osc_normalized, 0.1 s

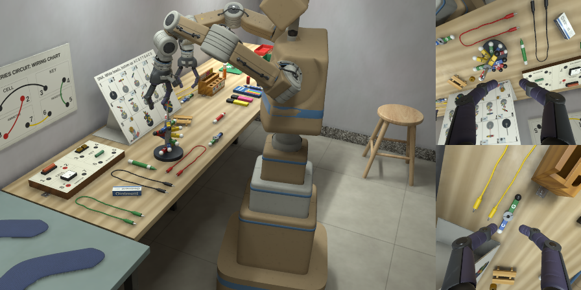R 513 -292 81, 0 0 -100, -98 -19 0, 38, tips 0 -28 146, 0 27 146. L 467 298 242, 18 -10 -98, 49 87 0, 38, tips 0 28 146, 0 -27 147. Base. Camera -13 1722 910, 16 -86 -49, -98 -20 3

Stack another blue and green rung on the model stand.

[0.000, -0.006, -0.069, 0.000, 0.000, 0.000, 0.39, 0.000, 0.000, 0.000, 0.000, 0.000, 0.000, 0.000, 0.000, 0.000, 0.000, 0.000, 0.000, 0.40, 0.000, 0.000, 0.000, 0.000, 0.000, 0.000, 0.000, 0.000, 0.000]
